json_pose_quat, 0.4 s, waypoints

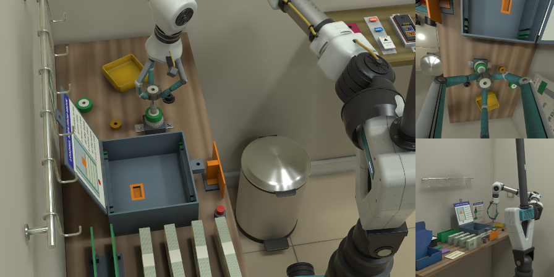R 543 -313 138, 18 -9 -98, 94 -28 20, 37, tips 0 -25 199, 21 12 199, -22 13 199. Base. Camera 495 790 1276, -5 -64 -77, -100 4 4
{"arm": {"position": [0.543, -0.313, 0.138], "rotation": [0.092, 0.797, 0.595, 0.045], "gripper": 0.037, "thumb": [0.000, -0.025, 0.199], "index": [0.021, 0.012, 0.199], "middle": [-0.022, 0.013, 0.199]}, "base": [0.000, 0.000, 0.000]}

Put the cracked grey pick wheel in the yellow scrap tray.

{"arm": {"position": [0.558, -0.347, 0.179], "rotation": [0.100, 0.796, 0.595, 0.046], "gripper": 0.022, "thumb": [0.000, -0.014, 0.196], "index": [0.006, 0.003, 0.194], "middle": [-0.007, 0.004, 0.195]}}
